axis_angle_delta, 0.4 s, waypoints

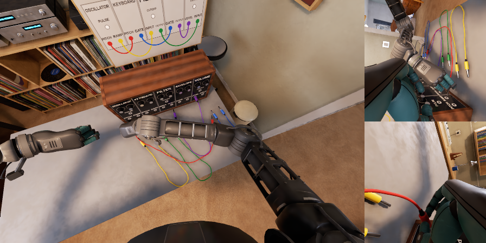R 439 225 934, 56 16 -81, -30 95 -1, 3, tips 18 34 106, 19 58 108, 6 45 62, -10 43 55. L 381 329 1078, 65 -10 -75, 14 99 0, 14, tips 17 -27 107, 17 -67 108, 6 -43 75, -10 -40 66. Base. Head -5 68. Camera 217 -4 1516, 37 -3 -93, -8 -100 0

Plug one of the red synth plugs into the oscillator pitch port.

right position: 1.3 2.2 -2.5; rotation: 0.74 -0.44 0.50 0.3; gripper: 0.0; thumb: 0.1 1.2 -0.5; index: 0.2 -1.0 -0.6; middle: 0.0 -0.1 0.1; ring: 0.0 -0.1 0.0
left position: 0.0 0.0 0.0; rotation: -0.91 -0.34 -0.25 0.1; gripper: 1.4; thumb: 0.0 0.0 0.0; index: 0.0 0.0 0.1; middle: -0.1 0.0 -0.1; ring: 0.0 0.0 0.0
base: 0.0 0.0 0.0
